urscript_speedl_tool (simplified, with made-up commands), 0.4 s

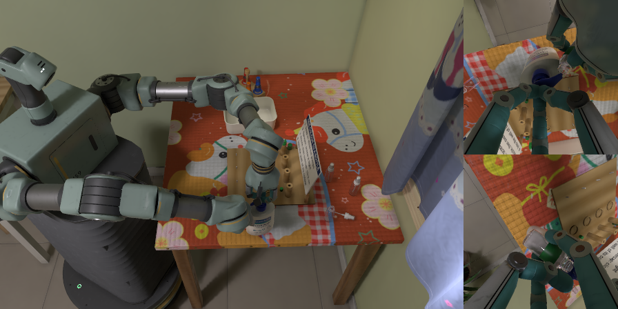R -9 970 557, 7 89 45, 76 -34 55, 29, tips 0 29 103, 18 5 151, -19 5 151. L 59 918 592, 0 100 0, -95 0 -31, 0, tips 0 3 145, 5 -5 146, -5 -5 145. Base. Camera 1102, -2 77 64, 100 3 0

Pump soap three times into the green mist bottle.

right: speedl(in_tool([0.052, -0.043, 0.022, -0.25, 0.13, -0.21]), a=5)
right: rq_move(230)
right: set_thumb([0.000, 0.000, 0.000])
right: set_index([0.000, 0.000, 0.000])
right: set_middle([0.000, 0.000, 0.000])
left: speedl(in_tool([-0.041, -0.031, -0.076, 0.00, 0.00, 0.00]), a=5)
left: rq_move(198)
left: set_thumb([0.000, 0.130, 0.069])
left: set_index([0.132, -0.078, 0.109])
left: set_middle([-0.130, -0.075, 0.108])
set_base([0.000, 0.000, -0.002])
